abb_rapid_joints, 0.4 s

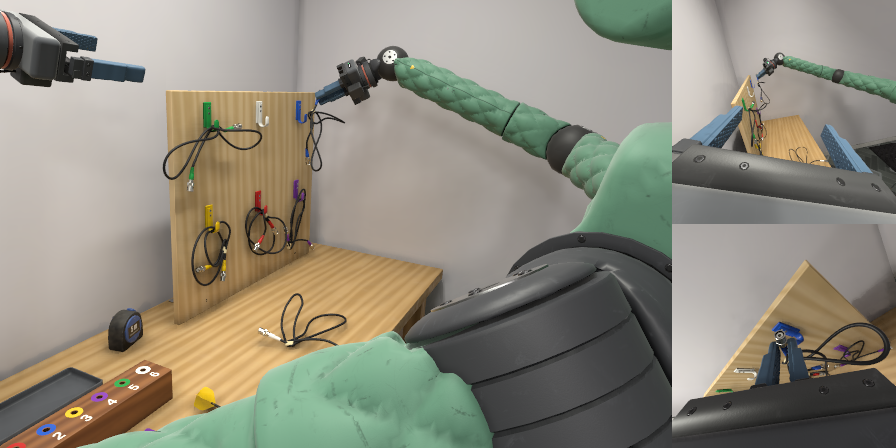R joints 97 54 -75 73 -70 52 23, 1022 -429 479, 69 56 -46, 17 -75 -64, 12. L joints 54 40 -8 110 -65 71 -40, 709 242 538, 18 -98 -7, -94 -15 -31, 110. Torso joints 584. Base. Camera -21 514 522, 69 -67 -27, -69 -72 5
T_ROB_R: MoveAbsJ [97.0,54.1,-74.7,72.9,-69.9,52.1,22.6], vmax, fine, tool0;
T_ROB_R: g_MoveTo 12.4;
T_ROB_L: MoveAbsJ [53.9,40.4,-8.2,110.3,-64.7,70.5,-39.9], vmax, fine, tool0;
T_ROB_L: g_MoveTo 110.0;
Set_torso [583.6];
Set_base [0.0,0.0,0.0];

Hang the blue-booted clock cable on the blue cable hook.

T_ROB_R: MoveAbsJ [96.7,50.7,-74.7,68.5,-70.3,51.3,21.2], vmax, fine, tool0;
T_ROB_R: g_MoveTo 0.0;
T_ROB_L: MoveAbsJ [53.9,40.5,-8.2,110.4,-64.7,70.5,-39.8], vmax, fine, tool0;
